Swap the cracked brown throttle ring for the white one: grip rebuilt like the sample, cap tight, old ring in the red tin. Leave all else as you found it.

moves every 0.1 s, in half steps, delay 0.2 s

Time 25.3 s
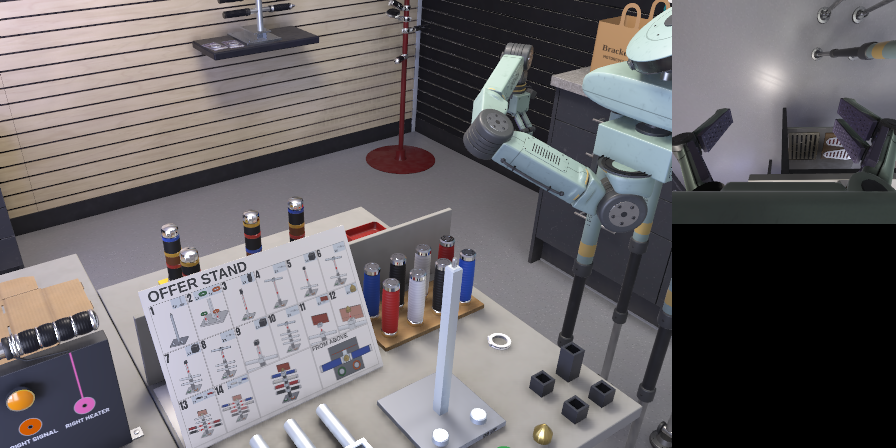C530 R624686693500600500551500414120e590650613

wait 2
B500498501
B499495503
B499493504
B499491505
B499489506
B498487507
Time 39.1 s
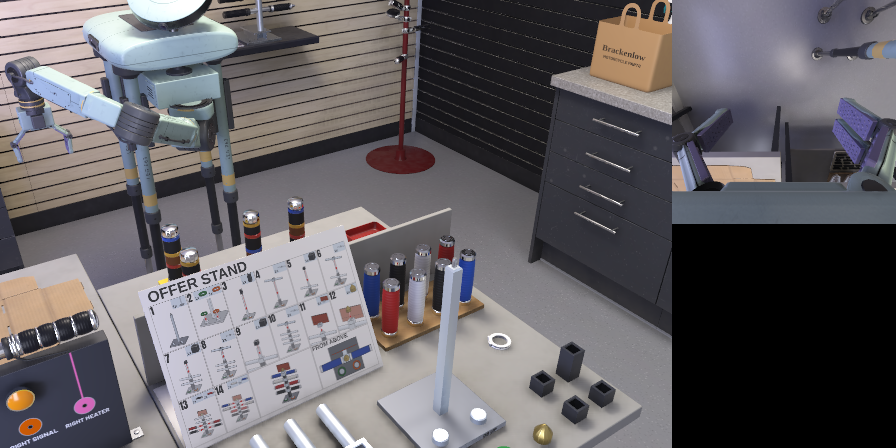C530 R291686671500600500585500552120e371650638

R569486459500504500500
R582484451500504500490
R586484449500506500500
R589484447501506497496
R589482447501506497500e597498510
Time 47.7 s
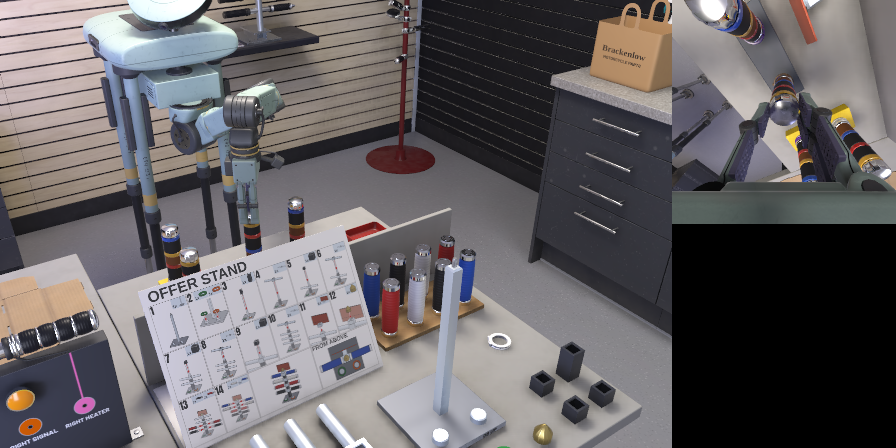C530 R447683580500600499513500401036e449645667

R499498498500378500500
R499498498500388500500
R499498498500426500500
R499498498501474502500
hold
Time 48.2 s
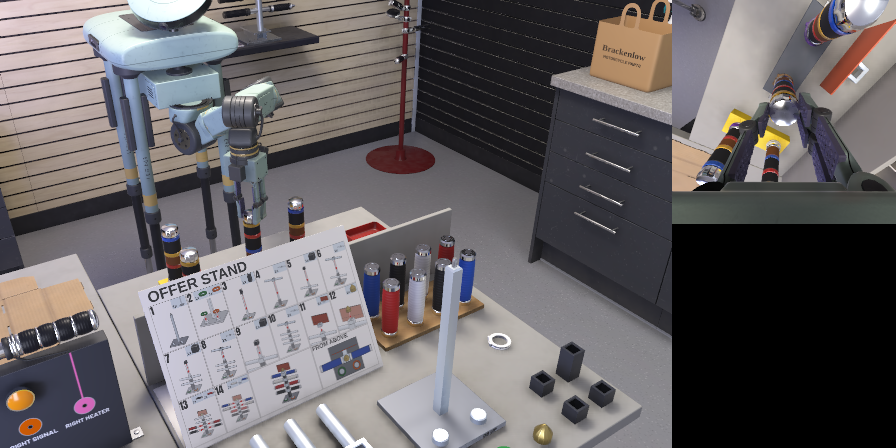C530 R447682580501600500593499463036e448643667

hold
R499498498500552500511
R499498498501602502500
R500500500501618502500
R501502502500620500500
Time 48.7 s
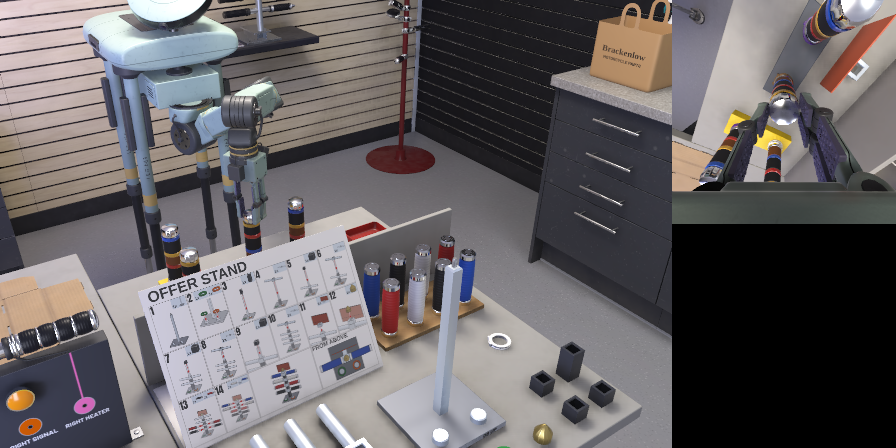C530 R447682579501600500584499445040e448643667

R501502502500622500500
R501500502500620500500
R500500500500618500500
R500500500500620500500
R500500500500622500500
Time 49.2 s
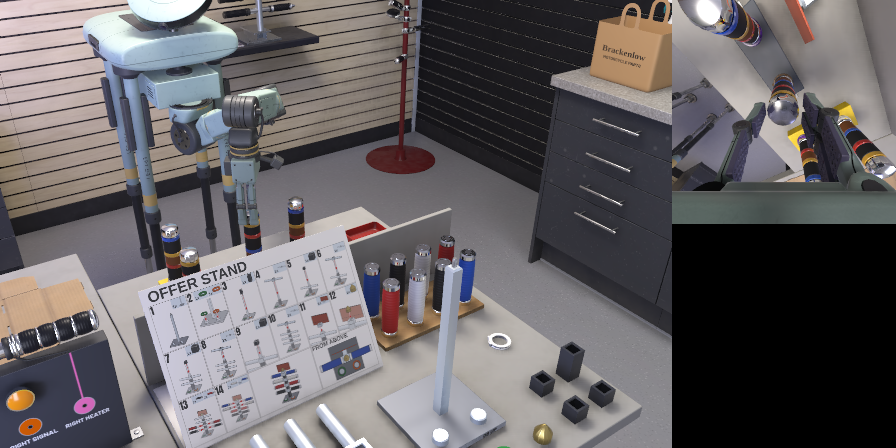C530 R447682579500600500488500401047e450648666

R500500500502620499500
R500500500500622500500
R500500500500622500500
R500500500500622500500
R499500498500622500500
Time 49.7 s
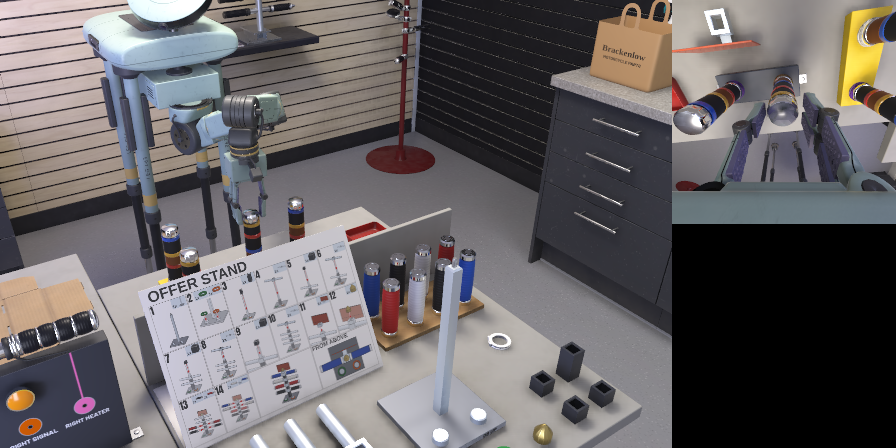C530 R447682579500600500405500468047e451651664

R500500500500622500500
R500500500500620500500
R500500500500618500500
R500502500500618500500
R500502500500620500500
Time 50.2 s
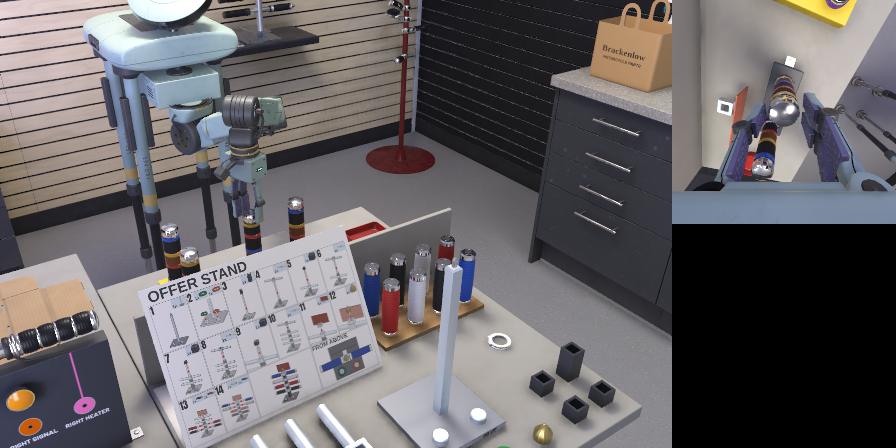C530 R447682579500600500431500573047e452654663

R500500500500620500500
R498500501500620500500
R500500500500618500500
R500500500500622500500e498496501
R499500498500604500481
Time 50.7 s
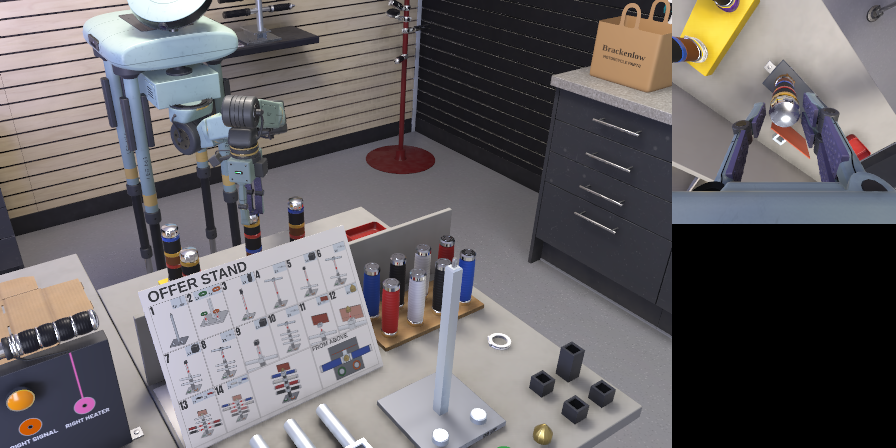C530 R447682580500600500535500594047e452656663

R500498500500520500500
R500500500500432500500
R500500500500386500500
R497500499500382500500
R497500499500378500500
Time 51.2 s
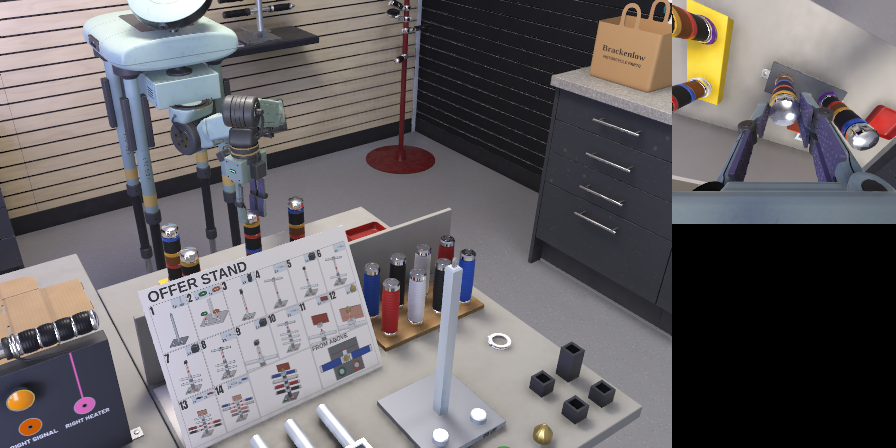C530 R447682580500600500552500586038e452655663

R497500499500378500500
R497500499500380500500
R497500499500380500500
R497500499500380500500
R497500499500380500500
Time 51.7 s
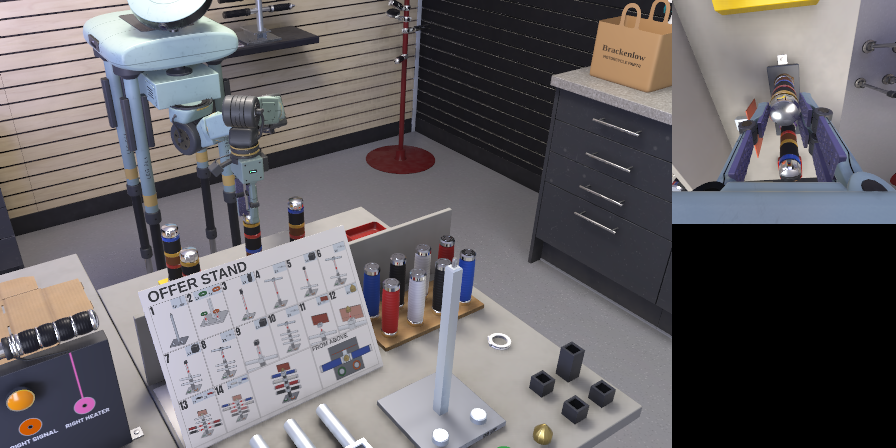C530 R447682580500600500445500583037e451653664

R496500498500380500500
R496500498500378500500
R496500498500380500500
R496500498498380501500
R498500497497380499500e493478509
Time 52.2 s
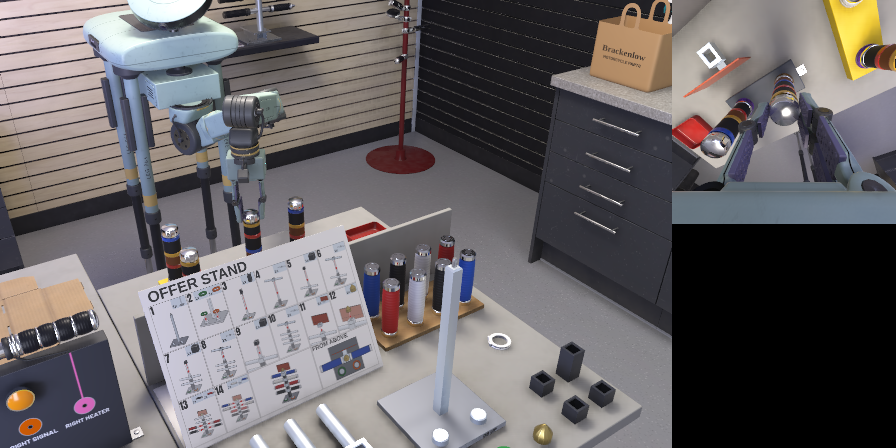C530 R447682580500600501401500486037e450650665

R498500497499380498500
R498500497500378500500
R498500497500380500500
R498500497500378500500e499498503
R498500497499380498500
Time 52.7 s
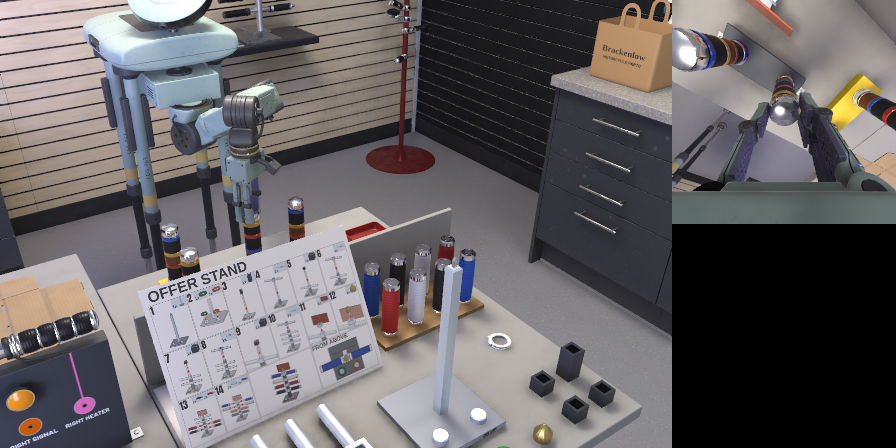C530 R447682580500600501469500405037e448645666

R498500497497378499500e504504500
R499500498498378501500
R499500498498378501500
R499500498499390498500
R499500498499428498500e498496501
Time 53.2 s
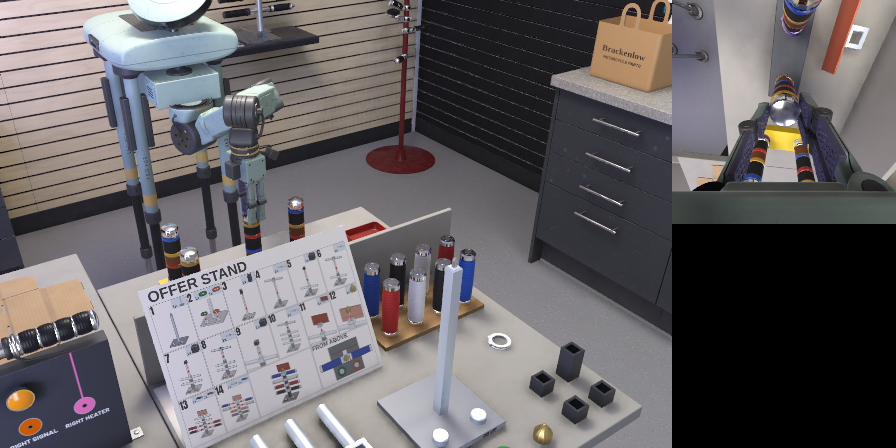C530 R447682580499600500572501431037e448644667

R499500498499472498500
hold
hold
R499500498499552498510
R499500498499602498500
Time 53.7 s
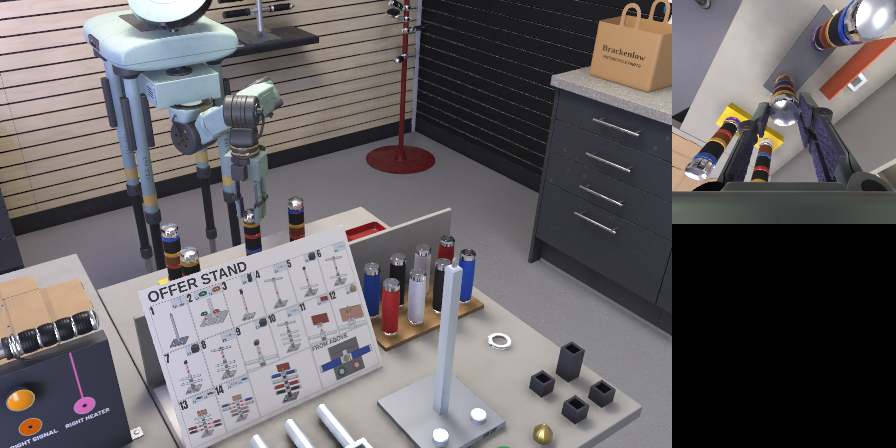C530 R447682580500600500595500468037e448643667

R500500500500622500500
R501500502500620500500
R500500500500622500500
R500500500500620500500
R500500500500624500500
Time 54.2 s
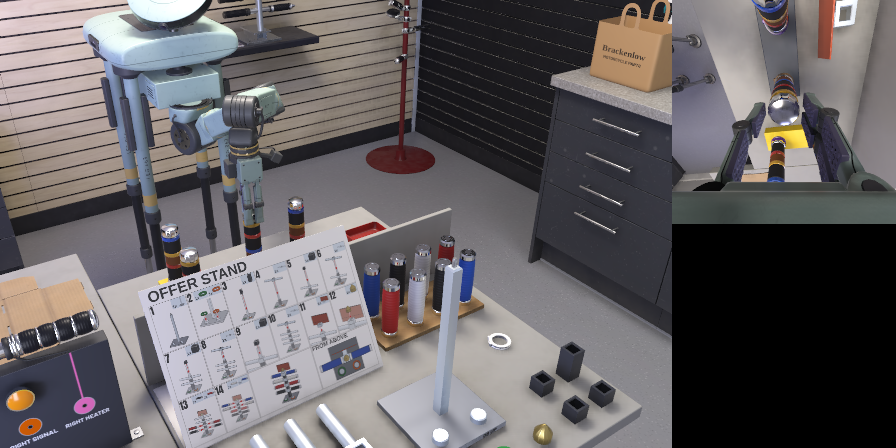C530 R447682579500600500532500405047e449646666

R500500500500622500500
R500500500500618500500
R500500500500620500500
R500500500500620500500
R500500500500620500500
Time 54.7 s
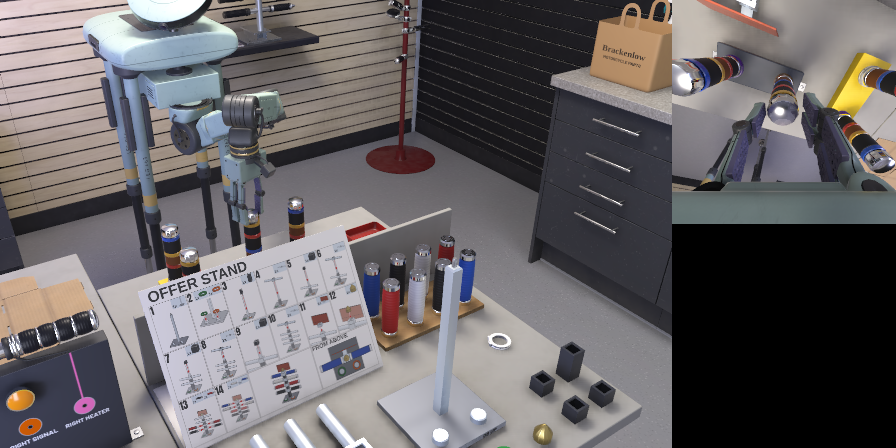C530 R447682579500600500428500431047e450650665

R499500498500622500500
R500502500500622500500
R500500500500622500500
R500500500500620500500
R500500500500618500500
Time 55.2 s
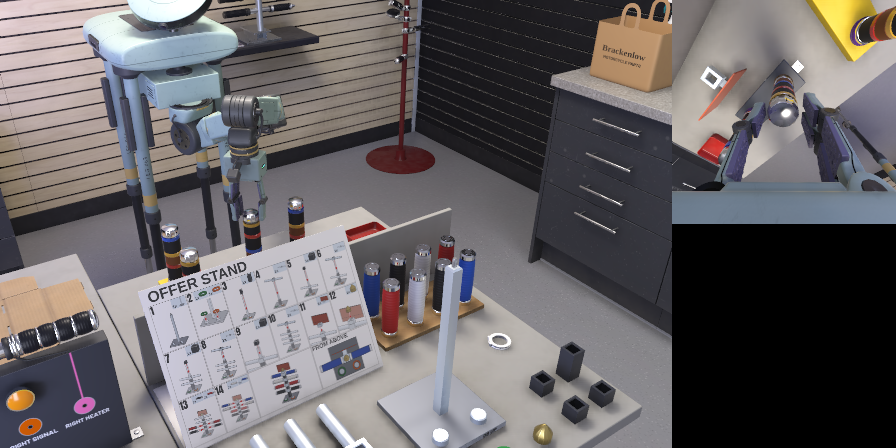C530 R447682580500600500406500535047e451653664

R500502500500620500500
R500500500500622500500
R500500500500622500500
R500500500500622500500
R500500500500620500500
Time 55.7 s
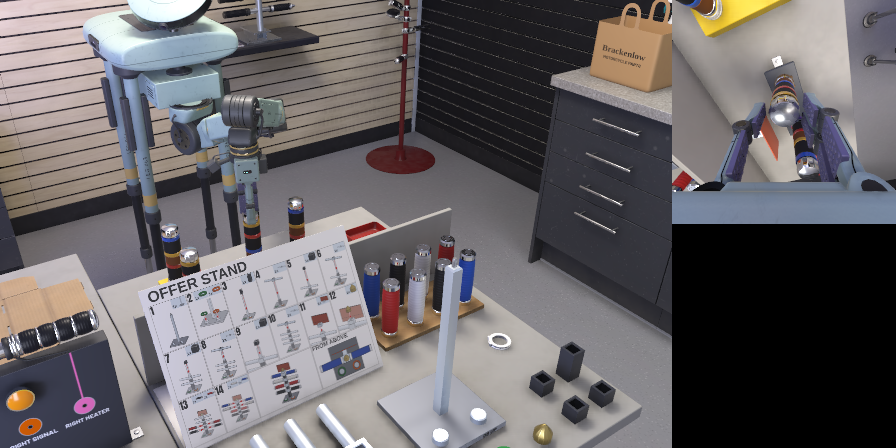C530 R447682579500600500491500600047e452655663

R499500498500620500500e498494501
R500500500500604500481
R501500502500520500500
R500500500500430500500
R500500500502386499500
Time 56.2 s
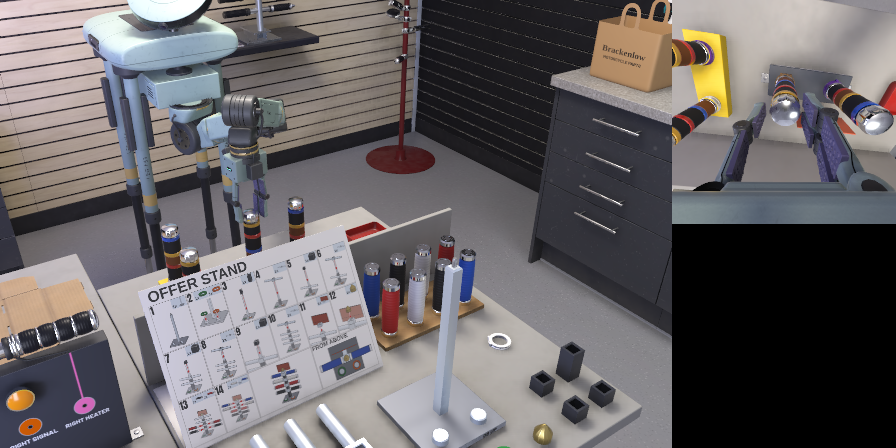C530 R447682580500600499578500562044e452656663

R499498498500380500500
R499498498500380500500
R499498498500380500500
R499498498500376500500
R499498498500380500500
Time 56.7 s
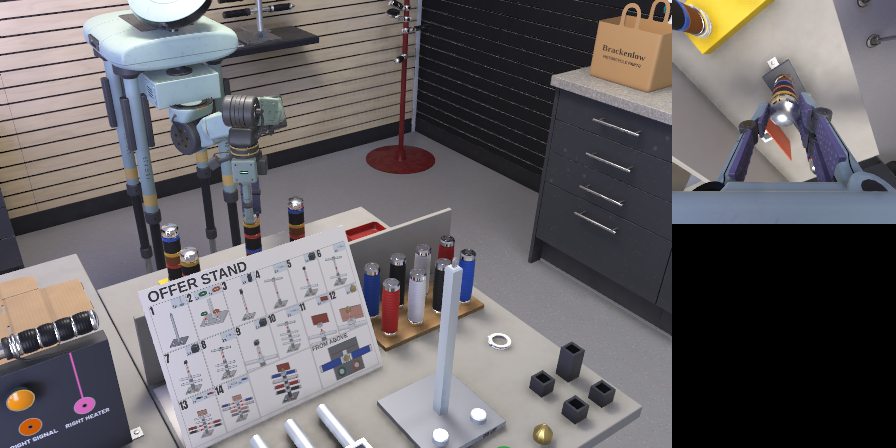C530 R447682580500600500487500599036e451654663

R497498499499382498500
R497498499499378498500
R497498499500378500500
R497498499499378498500
R497498499499382498500
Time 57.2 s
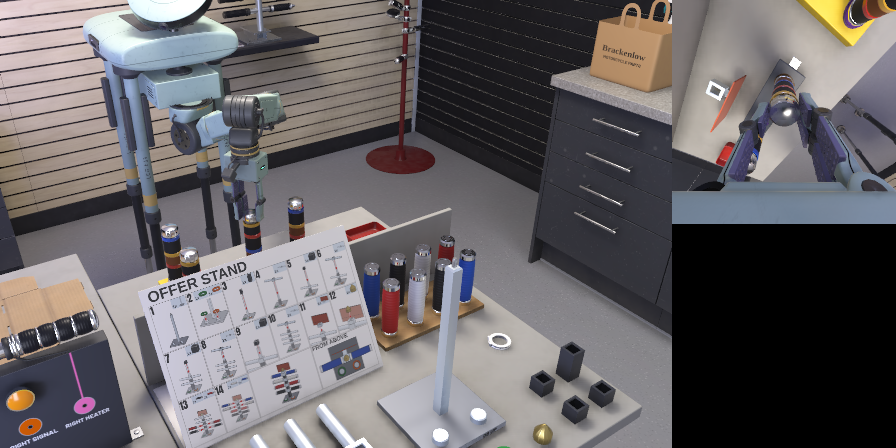C530 R447682580500600501405500530036e451651664

R497498499499382498500e492478507
R497498499499380498500
R497498499499380498500
R497498499500376500500
R496498498500378500500e495492499
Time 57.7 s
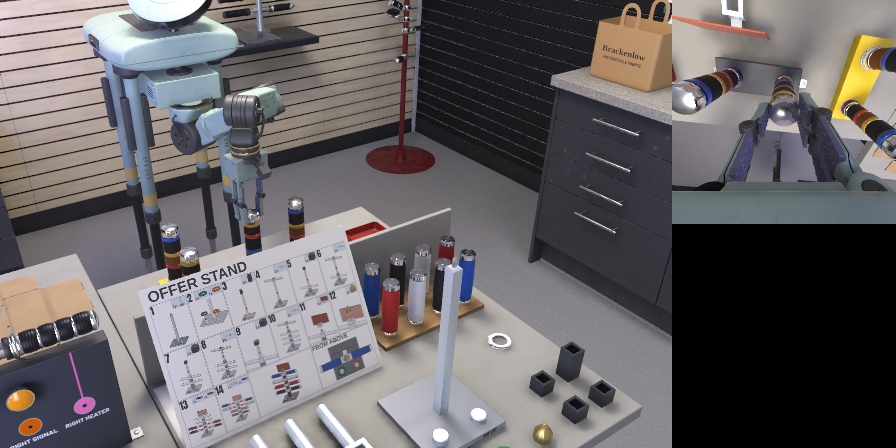C530 R447682580500600500431500428036e449646666

R496498498500382500500
R496498498500382500500e495496499
R498498497500380500500e500508496
R498498497500378500500
R498498497500380500500
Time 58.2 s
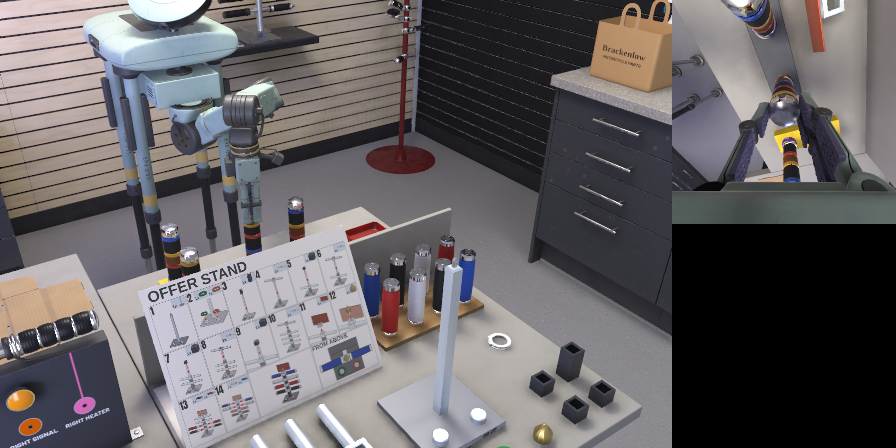C530 R447682580500600500536500407036e448644667

R498498497500388500500
R498498497498430501500
hold
hold
hold
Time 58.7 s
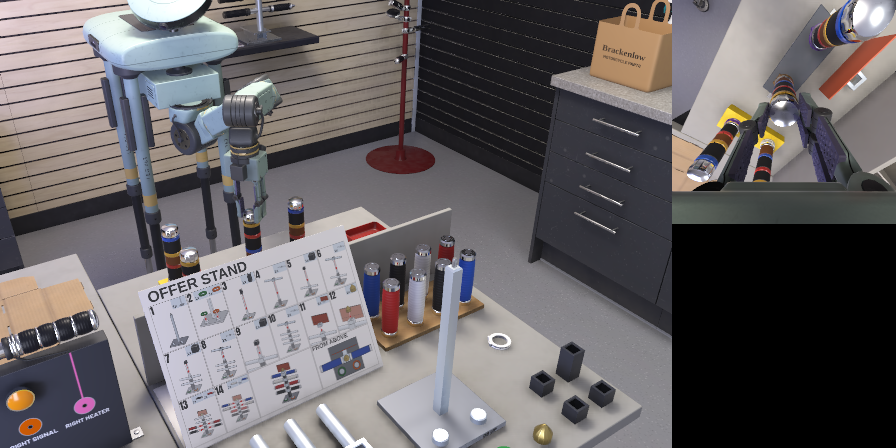C530 R447682580500600500595500467036e447642667

R499498498500550500511
R499498498500600500500
R499500498498620501500
R500502500501620502500
R500500500500620500500
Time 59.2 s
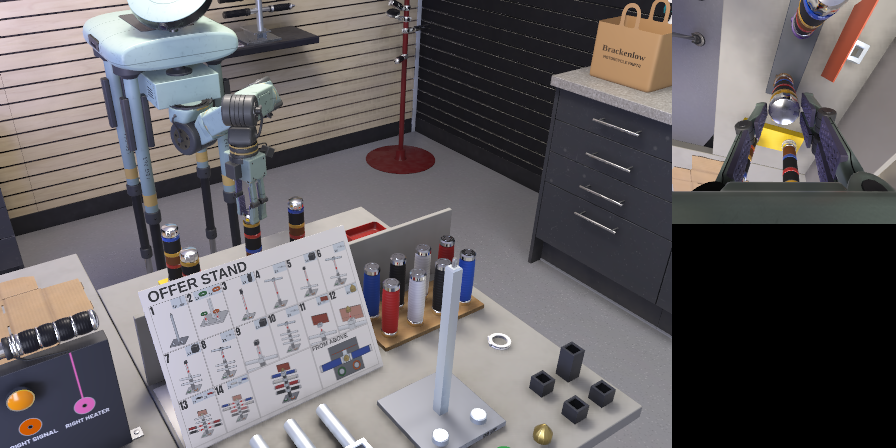C530 R447682579500600500570500428047e448643667

R500500500500622500500
R501500502500622500500
R500500500500622500500
R500502500500622500500
R500500500500620500500
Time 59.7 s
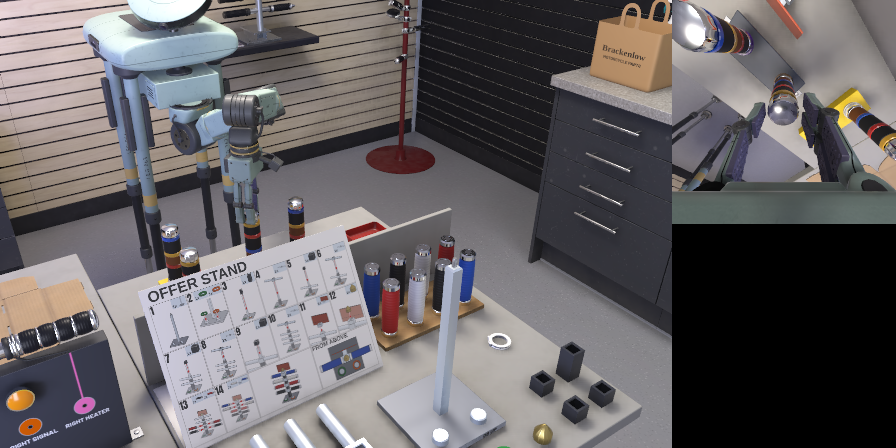C530 R447682579500600500466500406047e450648666

R500500500500618500500
R500500500500622500500
R500500500500620500500
R499500498500620500500
R499502498500622500500
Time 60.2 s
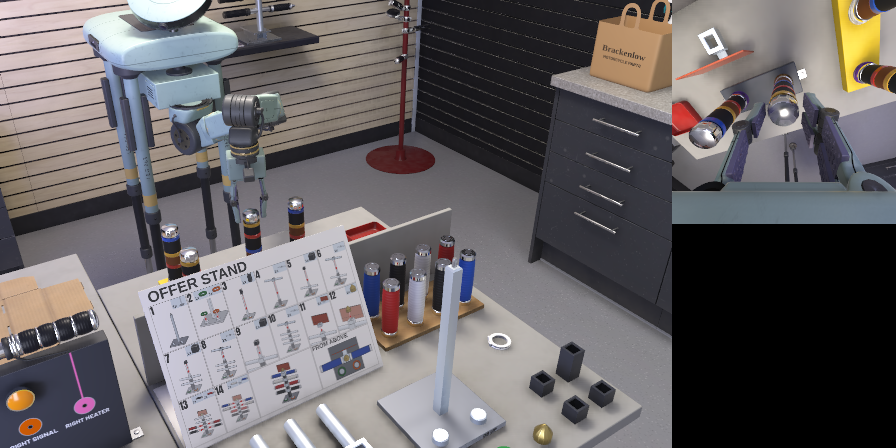C530 R447682580500600500400500491047e451651664

R500500500500620500500
R500500500500618500500
R500500500500622500500
R500500500500622500500
R500500500500622500500
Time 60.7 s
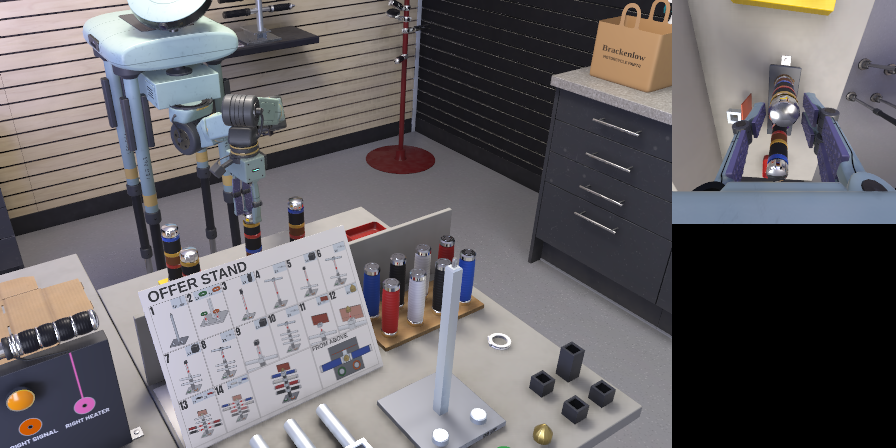C530 R447682579500600500448500586047e451654663

R500500500500622500500
R500500500500620500500
R500500500500620500500
R500500500500606500481e499494503
R500500500500522500500
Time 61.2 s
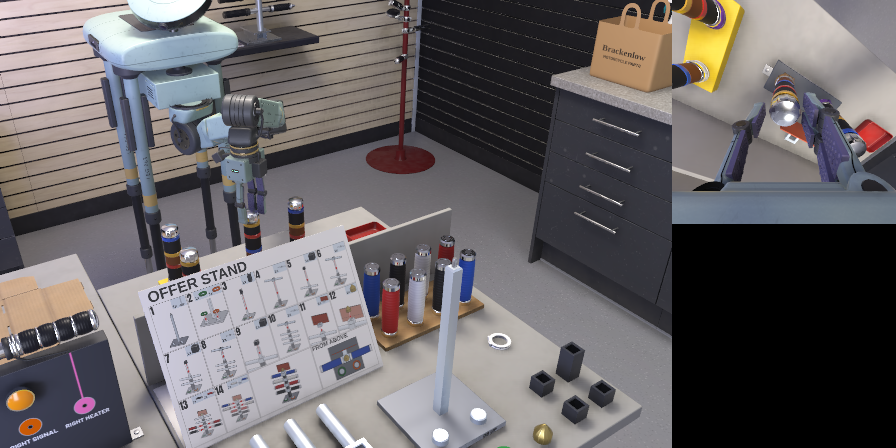C530 R447682579500600500554500584047e452656662

R500500500500430500500
R500500500500388500500
R497500499500380500500
R497500499500378500500
R497500499500378500500
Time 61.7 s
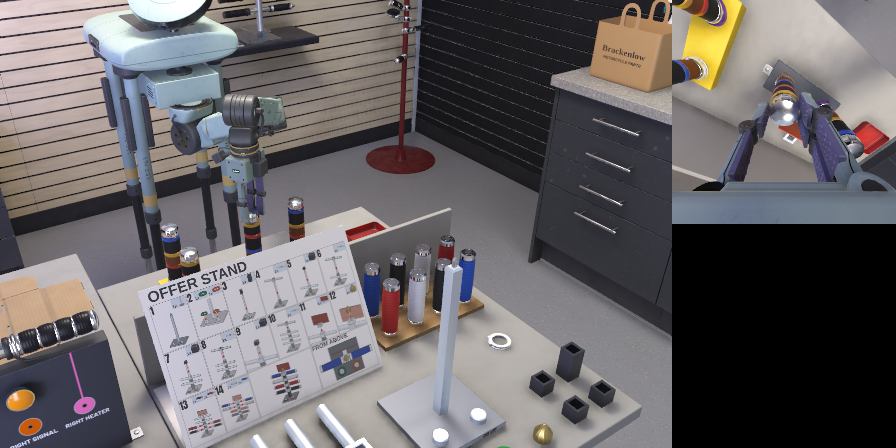C530 R447682579500600500531500595037e452654663

R497500499500380500500
R497500499500380500500
R497500499500380500500
R497500499500378500500
R496500498498380501500
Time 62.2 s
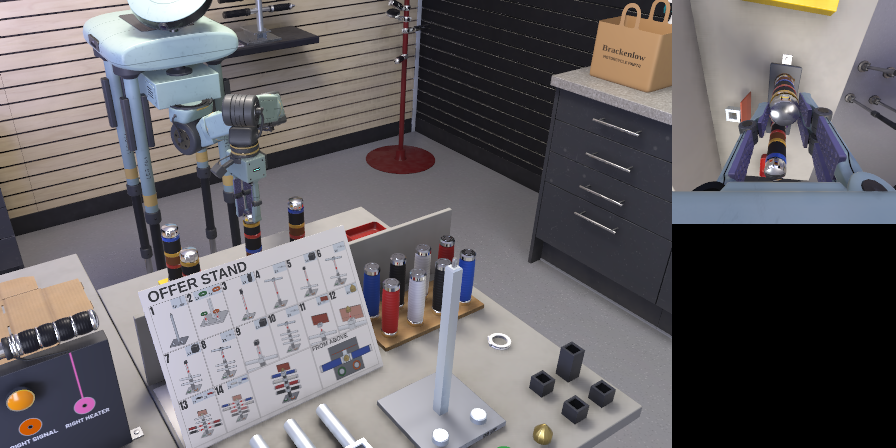C530 R447682580500600500428500569037e451651664

R496500498498380501500
R496500498500378500500
R496500498500380500500e491478505
R496500498500378500500
R498500497497376499500
